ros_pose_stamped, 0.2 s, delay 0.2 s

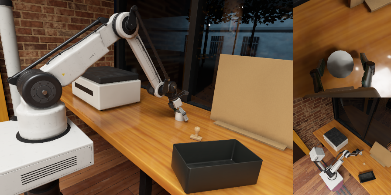R 862 -27 21, 46 -13 -88, -27 -96 0, 109. Base. Camera -112 -776 519, 63 72 -30, 76 -64 5
pose: {position: {x: 0.8624, y: -0.0269, z: 0.0213}, orientation: {x: 0.959, y: -0.133, z: 0.247, w: 0.033}}
gripper: {position: 0.1086}
base: {forward: 0.0000, left: 0.0000, turn_left: 0.000}

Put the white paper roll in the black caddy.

pose: {position: {x: 0.8627, y: -0.0260, z: 0.0211}, orientation: {x: 0.959, y: -0.134, z: 0.246, w: 0.033}}
gripper: {position: 0.0668}
base: {forward: 0.0000, left: 0.0002, turn_left: 0.000}
